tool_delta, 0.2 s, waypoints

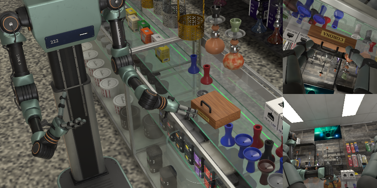R -339 999 1358, 62 -73 28, 44 3 -90, 126, tips 0 -99 128, 12 99 131, -12 99 131. L 128 1253 1600, 77 56 29, -51 28 81, 76, tips 0 47 146, 12 -46 147, -12 -46 147. Camera 2253, -4 58 81, 100 7 0

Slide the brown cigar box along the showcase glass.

done
